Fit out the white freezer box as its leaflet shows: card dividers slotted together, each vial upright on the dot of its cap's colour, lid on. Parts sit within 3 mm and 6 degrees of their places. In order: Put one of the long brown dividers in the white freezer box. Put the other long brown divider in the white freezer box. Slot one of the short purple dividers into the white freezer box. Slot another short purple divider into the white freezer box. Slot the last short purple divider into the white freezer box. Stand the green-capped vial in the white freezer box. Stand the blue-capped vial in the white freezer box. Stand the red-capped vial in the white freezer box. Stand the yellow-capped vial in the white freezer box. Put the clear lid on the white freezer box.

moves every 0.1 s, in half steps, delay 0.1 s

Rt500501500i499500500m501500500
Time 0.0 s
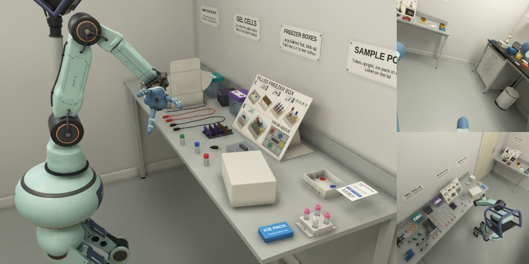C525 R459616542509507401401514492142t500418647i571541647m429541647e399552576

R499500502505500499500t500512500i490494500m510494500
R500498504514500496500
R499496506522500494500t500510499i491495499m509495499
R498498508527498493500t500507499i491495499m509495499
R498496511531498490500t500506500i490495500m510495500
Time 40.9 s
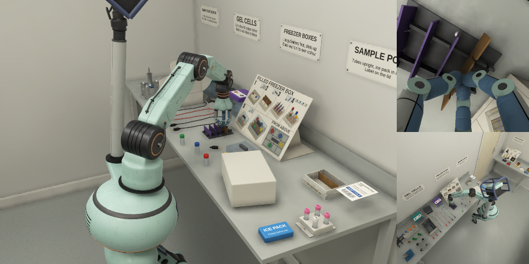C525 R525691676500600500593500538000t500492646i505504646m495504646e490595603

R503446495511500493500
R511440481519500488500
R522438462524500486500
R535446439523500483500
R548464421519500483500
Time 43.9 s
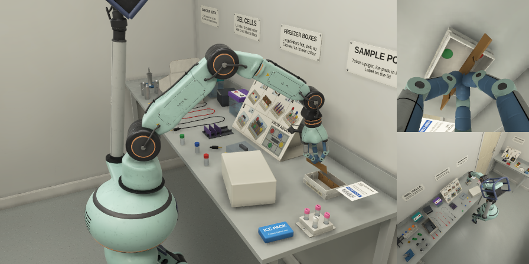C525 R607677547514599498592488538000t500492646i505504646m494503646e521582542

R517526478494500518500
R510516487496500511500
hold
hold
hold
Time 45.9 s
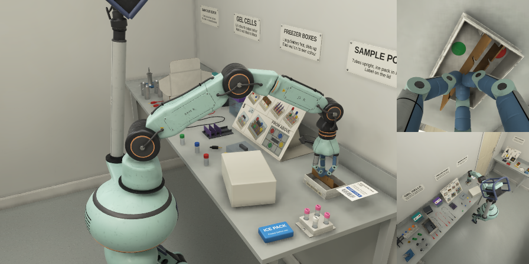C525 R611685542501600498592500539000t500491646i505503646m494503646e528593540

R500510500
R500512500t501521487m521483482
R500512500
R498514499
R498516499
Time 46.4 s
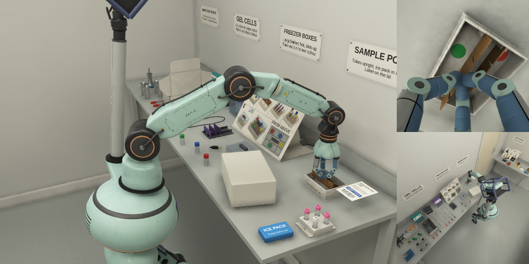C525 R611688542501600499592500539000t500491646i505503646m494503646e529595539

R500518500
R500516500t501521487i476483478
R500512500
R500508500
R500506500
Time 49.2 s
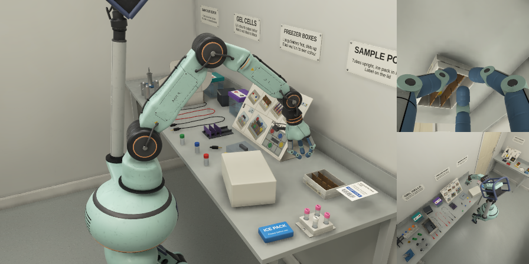C525 R592675568532594507587468538018t500483647i515509647m485509647e502565548

R436500590510498494500
R436500590511498497500
R437500589509498501500
R438500587508498502500
R437500589510498503500
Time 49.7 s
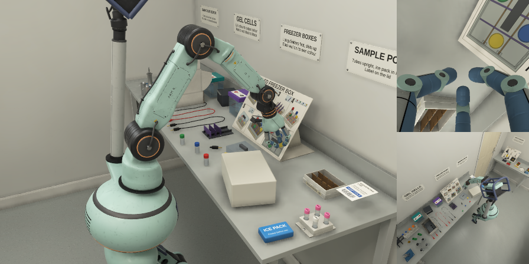C525 R575675592535592515585462536018t500483647i515509647m485509647e493561555

R438500587510498503500
R437500589509498505500
R436500590507498508500
R436500590507498508500
R436500590505498507500
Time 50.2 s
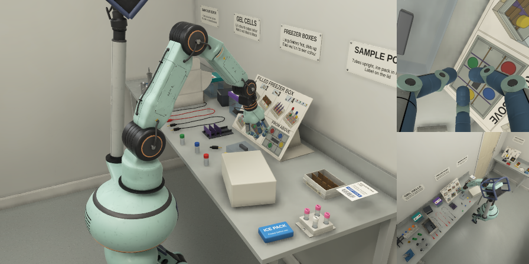C525 R558675617531593522586463535018t500483647i515509647m485509647e488560561

R437500589504496509500
R440500588502496513500
R440502588500498512500
R439500590497500512500
R437502589495498513500
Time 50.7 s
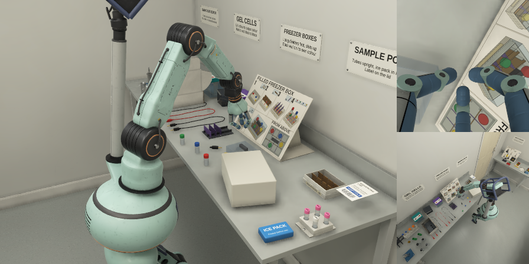C525 R541675641522595524589471536018t500483647i515509647m485509647e486564572

R438502591495498513500
R439508590490498513500
R440520588487500515500
R449530577482500515500
R463536557480500514500
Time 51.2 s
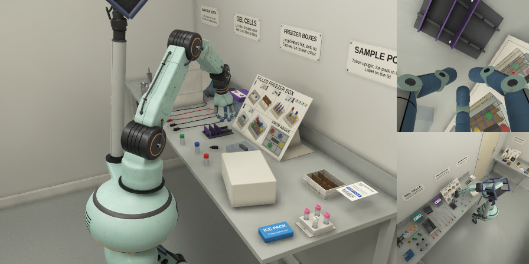C525 R524678665509599514591486538018t500483647i515509647m485509647e485576590

R476534537481500512500
R487526523485498510500
R492516514490498506500
R497506505496500502500
R500502500
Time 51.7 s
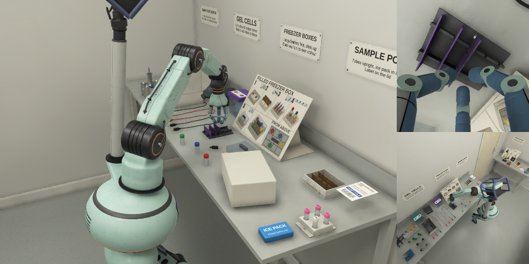C525 R518685672500600500592500540018t500483647i515509647m485509647e486588600

hold
hold
R501514503500502500500
R499530506500504500500
R500534504500504500500
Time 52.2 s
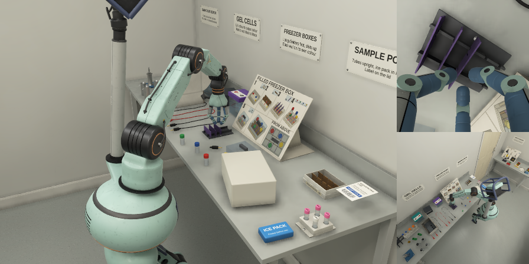C525 R518687673500600500592500539018t500483647i515509647m485509647e487589601

R499526502
R500514500
hold
hold
Rt500505500i495497500m504497500
hold
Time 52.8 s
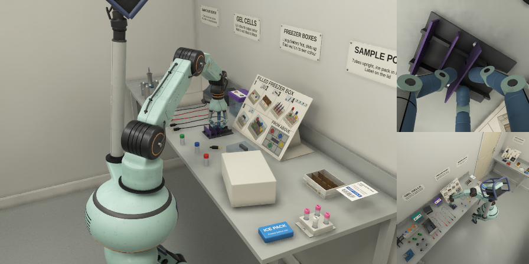C525 R518692673500600500593500538018t500483647i515508647m485509647e487591602

Rt500505500i495497500m504497500
Rt500505500i495497500m505497500
Rt500505500i495497500m505498500
Rt500500499i494497500m505497500
Rt500499499i499499499m505497499
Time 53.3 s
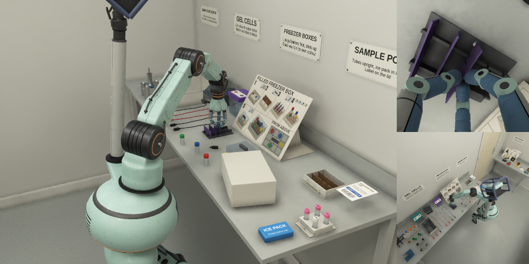C525 R518692673500600500593500538004t500490647i508505648m491505647e487591602

Rt500509496i490493493m509494494
Rt500518491i480488485m518489486
Rt500523487i473485478m525486479
R500498500
R500484500i475485479
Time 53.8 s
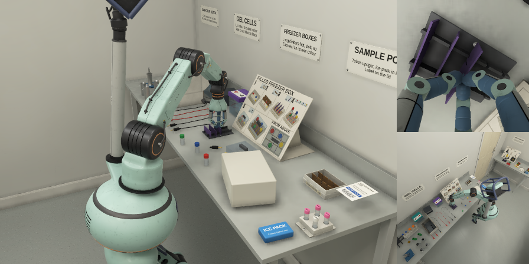C525 R518692673500600500593500538000t500492646i505504646m495504646e487591602

R500466500
R501450498506504497500
R502440497513508494500
R505430491519512490500
R509422484525518489500
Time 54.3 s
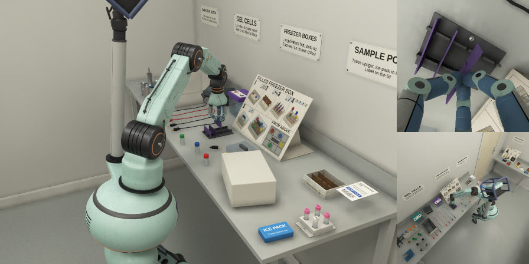C525 R519680673503600506594495534000t500492646i505504646m495504646e485580595

R521416468525522489500
R532420452521524491500
R544440435517526494500
R557464422513526494500
R560484417510526494500
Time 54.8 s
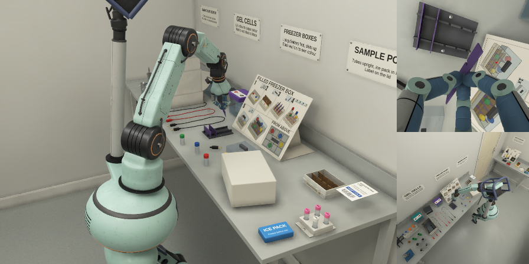C525 R527661661515596525598482510000t500492646i505504646m495504646e481563575

R563494411509526496500
R563498411506526497500
R564500412504526498500
R564500412504526498500
R563500414504526498500
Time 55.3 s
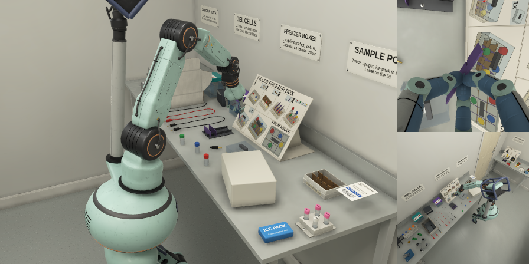C525 R545659637525593527597479485000t500492646i505504646m495504646e482557562

R562500413504526498500
R563500414502526497500
R562502413501526498500
R563500414500526500500
R564500412500526500500
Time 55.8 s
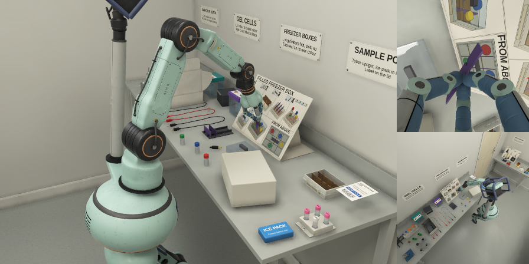C525 R562660613532592523590478461000t500492646i505504646m495504646e484556554

R563500414500526500500
R564500412499526502500
R564500412499526502500
R563500414501526503500
R561500415501526503500
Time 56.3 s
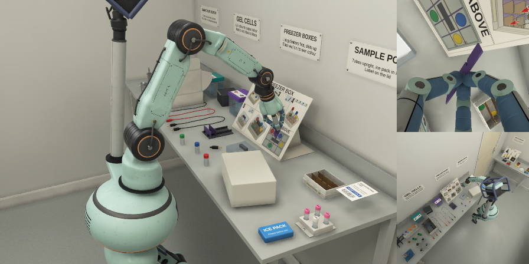C525 R580660589535593515578480441000t500492646i505504646m495504646e490558550

R563500414498524503500
R564500412499526506500
R563502414500526507500
R562506416500526507500
R562518416499526509500
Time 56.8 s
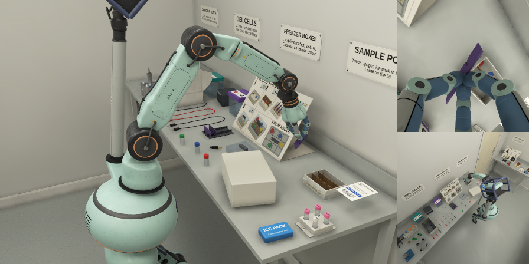C525 R597660565532594508563485424000t500492646i505504646m495504646e502564545

R560534419500526512500
R554556430501524514500
R546570441502524517500
R534568457501520522500
R523556472501516522500
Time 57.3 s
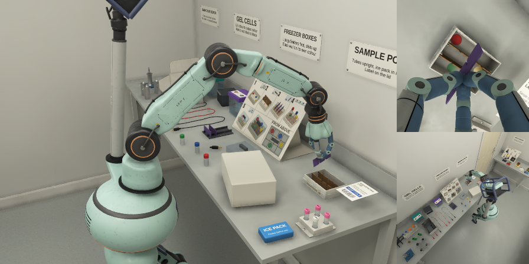C525 R611673546519598503545494411000t500492646i505504646m495504646e520581540

R514542483502512517500
R508528491500508512500
R503516495499504506500
hold
hold
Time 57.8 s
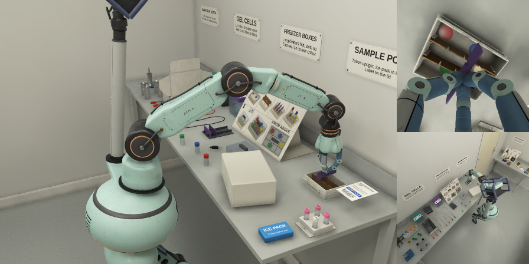C525 R614681542507600503538500408000t500492646i505504646m495504646e527591538

hold
R496502502
R494504503498502499500
R496504502497502498500
R499506502
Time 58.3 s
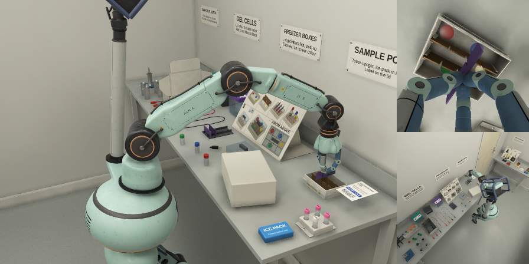C525 R613682542508600501537498407000t500492646i505504646m495504646e527590539

R498510499
R498512499
R500508500
R500504500
R498502499
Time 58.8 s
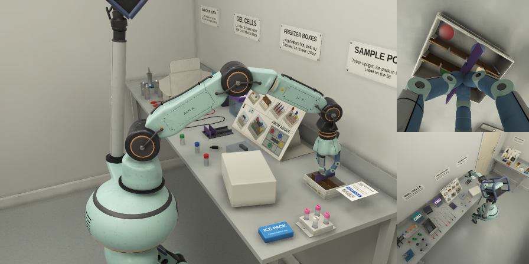C525 R612684542508600501537498407000t500492646i505504646m495504646e527590539

R498502499
R498502499499500502500
R500502500498500503500
R502502501499500506500
R502504501498500508500
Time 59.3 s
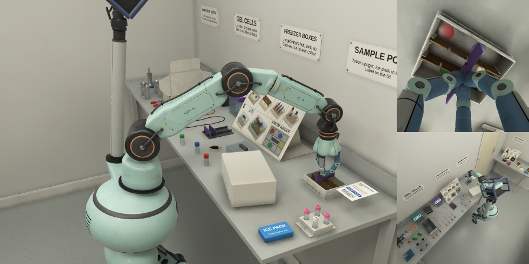C525 R612685542505600500537498407000t500492646i505504646m495504646e528592539

R504506500497500505500
R503508502497500505500
R502508501
R500510500
R500512500
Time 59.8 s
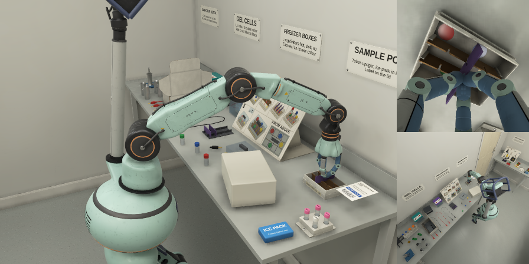C525 R613687542501600498537498407000t500492646i505504646m495504646e530596540

R500514500
R500512500
R500508500
hold
hold
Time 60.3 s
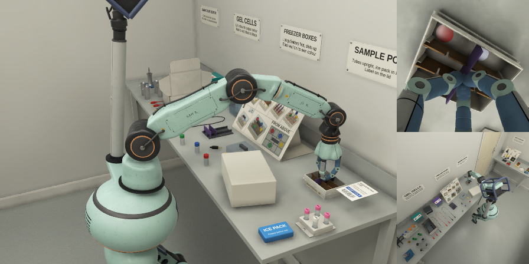C525 R613689542502600498537498407000t500492646i505504646m495504646e531597540

hold
Rt500511494i486492491m513492491
Rt500500499i499500500m501500500
Rt500498500i502501500m498501500
Rt500496500i503502500m497502500
Rt500493500i507504500m493503500
Rt500492500i507503500
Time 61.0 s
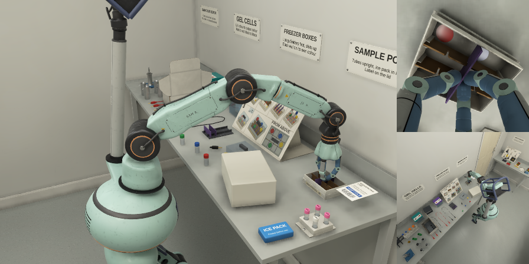C525 R613689542502600498537498407005t500488646i508506647m492506646e531597540

Rt500496500m495502500
Rm497501500
R499494502501498498500t500501500
R498480503500498496500
R495466504500494488500
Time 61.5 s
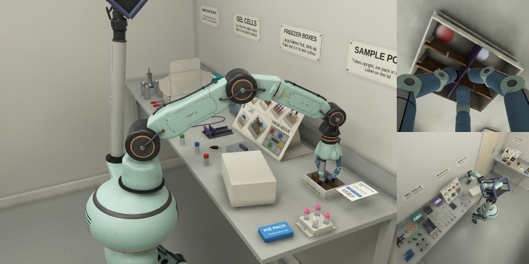C525 R613688543502600499538498408018t500483646i514509647m486508646e529595540

R492460507502490480500
R478456522502484476500
R460454546501478475500
R444460569500474477500
R433476579500472479500
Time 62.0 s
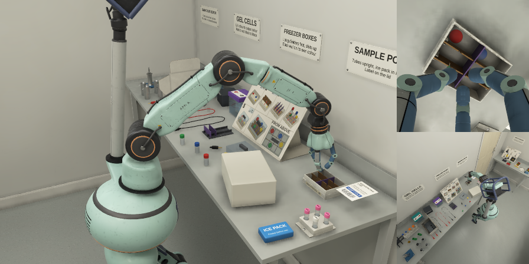C525 R607677550522597501550490414018t500483646i514509647m486509647e514575544

R431490583502472485500
R430498585502470489500
R429500586501470491500
R429500586501470491500
R432500586500470493500
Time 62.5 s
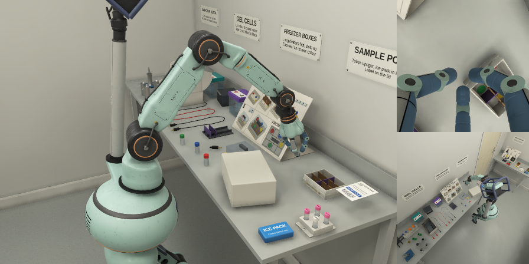C525 R588675574534594509569482430018t500483646i514509647m486509647e499564550

R432500586500472496500
R432500586499472497500
R432500586499470497500
R431500587498470499500
R431500587499470502500
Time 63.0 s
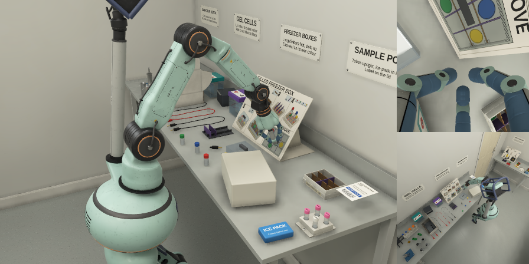C525 R570675597535592518585477452018t500483646i514509647m486509647e491560555

R429502586499470502500
R431500587497472501500
R432500586496472502500
R432500586496470502500
R432500586495470504500
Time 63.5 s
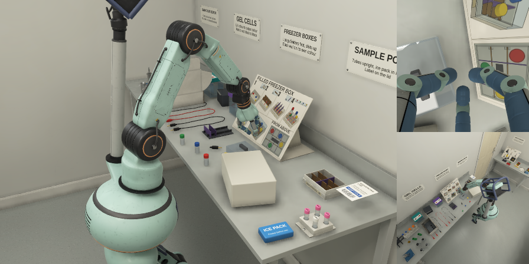C525 R551675621528593523595477477018t500483646i514509647m486509647e486560562

R431500587495470504500
R434500587494470506500
R433500588492470507500
R433502588490470506500
R432504586489470507500
